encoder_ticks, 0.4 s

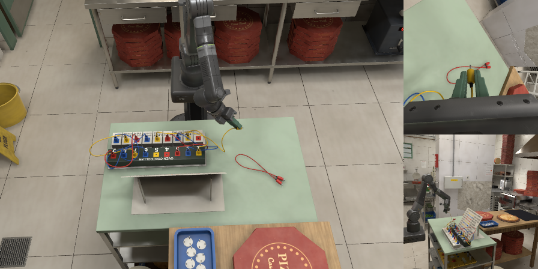R joints -12 29 97 57 47 11, 492 195 199, 17 67 -73, 54 56 64, 14. Torso joints 537. Base. Camera 1490 17 1536, -58 1 -81, 3 100 -1
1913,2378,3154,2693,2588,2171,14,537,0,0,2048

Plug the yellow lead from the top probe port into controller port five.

2021,2262,3180,2616,2535,1909,0,537,0,0,2048
